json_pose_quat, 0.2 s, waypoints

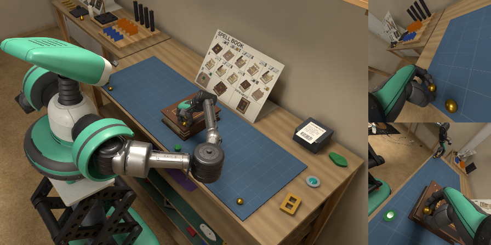R 457 -73 93, 0 0 -100, -2 100 0, 18, tips 15 30 124, 24 63 126, 6 62 125, -10 43 56, -22 42 51. L 382 495 23, 0 1 -100, -64 -77 -1, 22, tips 15 -29 124, 24 -65 125, 6 -66 125, -10 -41 65, -21 -39 59. Base. Camera -193 -859 1081, 46 56 -70, 77 -63 0
{"right": {"position": [0.457, -0.073, 0.093], "rotation": [0.001, 0.011, -1.000, -0.001], "gripper": 0.018, "thumb": [0.015, 0.030, 0.124], "index": [0.024, 0.063, 0.126], "middle": [0.006, 0.062, 0.125], "ring": [-0.010, 0.043, 0.056], "little": [-0.022, 0.042, 0.051]}, "left": {"position": [0.382, 0.495, 0.023], "rotation": [0.003, -0.940, 0.340, 0.001], "gripper": 0.022, "thumb": [0.015, -0.029, 0.124], "index": [0.024, -0.065, 0.125], "middle": [0.006, -0.066, 0.125], "ring": [-0.010, -0.041, 0.065], "little": [-0.021, -0.039, 0.059]}, "base": [0.000, 0.000, 0.000]}

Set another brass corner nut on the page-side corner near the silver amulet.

{"right": {"gripper": 0.003, "thumb": [0.017, 0.037, 0.122], "index": [0.023, 0.057, 0.124], "middle": [0.006, 0.060, 0.125]}, "left": {"gripper": 0.005, "thumb": [0.015, -0.036, 0.121], "index": [0.023, -0.062, 0.124], "middle": [0.006, -0.063, 0.123], "ring": [-0.010, -0.041, 0.062], "little": [-0.021, -0.039, 0.056]}}
